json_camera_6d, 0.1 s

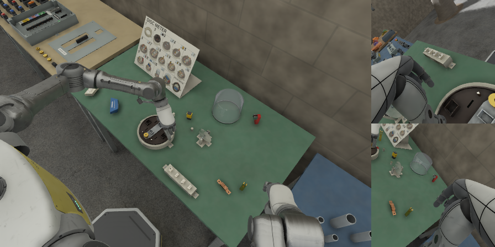R 247 251 709, -1 54 84, 23 -82 53, 54, tips 11 2 134, 16 99 135, 7 47 80, -11 43 71. L -94 42 1102, 1 57 82, -45 -73 51, 41, tips 12 -11 134, 16 -88 135, 6 -47 81, -11 -43 71. Base. Camera 1044, 1 -54 -84
{"right": {"position": [0.247, 0.251, 0.709], "rotation": [-0.974, -0.197, 0.114, 0.228, -0.820, 0.525], "gripper": 0.054, "thumb": [0.011, 0.002, 0.134], "index": [0.016, 0.099, 0.135], "middle": [0.007, 0.047, 0.080], "ring": [-0.011, 0.043, 0.071]}, "left": {"position": [-0.094, 0.042, 1.102], "rotation": [-0.893, 0.375, -0.249, -0.450, -0.734, 0.508], "gripper": 0.041, "thumb": [0.012, -0.011, 0.134], "index": [0.016, -0.088, 0.135], "middle": [0.006, -0.047, 0.081], "ring": [-0.011, -0.043, 0.071]}, "base": [0.000, 0.000, 0.000]}

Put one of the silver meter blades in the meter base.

{"right": {"position": [0.247, 0.251, 0.709], "rotation": [-0.974, -0.197, 0.114, 0.228, -0.820, 0.525], "gripper": 0.055, "thumb": [0.011, 0.002, 0.134], "index": [0.016, 0.099, 0.135], "middle": [0.007, 0.047, 0.080], "ring": [-0.011, 0.043, 0.070]}, "left": {"position": [-0.083, 0.085, 1.072], "rotation": [-0.831, 0.469, -0.300, -0.557, -0.686, 0.469], "gripper": 0.028, "thumb": [0.014, -0.021, 0.134], "index": [0.016, -0.078, 0.135], "middle": [0.006, -0.047, 0.081], "ring": [-0.011, -0.043, 0.071]}, "base": [0.000, 0.000, 0.000]}
